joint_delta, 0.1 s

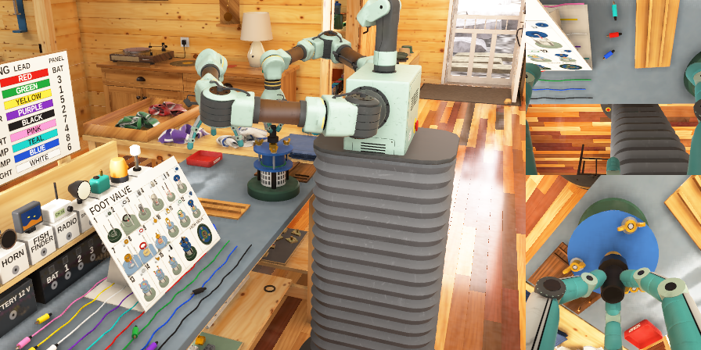R joints 109 45 -108 114 -109 97 -160, 452 -216 1032, 0 0 -100, 96 27 0, 19, tips 0 -17 146, 14 8 146, -16 9 146. L joints 96 30 -80 95 -130 128 -41, 512 136 1083, 0 0 -100, 48 -88 0, 142, tips 0 88 144, 76 -44 143, -76 -44 143. Torso joints 399. Base. Camera -234 1593 1601, 35 -86 -36, -93 -37 -1

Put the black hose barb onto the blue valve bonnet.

R499501499501499499501485t500513494i485492492m515489491 Li500500500m500500500 B500500500
